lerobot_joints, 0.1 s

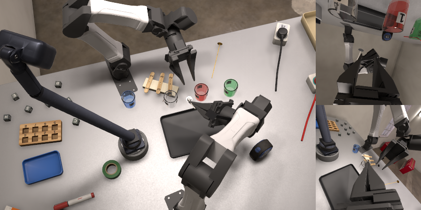R joints 29 9 113 59 16 50, 211 -16 200, -47 84 -27, 59 53 61, 0. L joints 16 -25 142 24 23 -49, 249 97 135, -2 -95 -30, 100 -2 1, 34. Camera -25 -482 1280, 11 42 -90, 92 -39 -6
{"right_j1.pos": 29.4, "right_j2.pos": 8.7, "right_j3.pos": 113.2, "right_j4.pos": 58.6, "right_j5.pos": 15.6, "right_j6.pos": 50.1, "right_grip.pos": 0, "left_j1.pos": 15.8, "left_j2.pos": -25.4, "left_j3.pos": 142.4, "left_j4.pos": 24.0, "left_j5.pos": 22.7, "left_j6.pos": -49.1, "left_grip.pos": 45}

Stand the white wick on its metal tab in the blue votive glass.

{"right_j1.pos": 32.4, "right_j2.pos": 9.2, "right_j3.pos": 111.7, "right_j4.pos": 58.5, "right_j5.pos": 17.9, "right_j6.pos": 53.3, "right_grip.pos": 3, "left_j1.pos": 12.2, "left_j2.pos": -25.2, "left_j3.pos": 139.7, "left_j4.pos": 33.7, "left_j5.pos": 28.3, "left_j6.pos": -57.6, "left_grip.pos": 45}
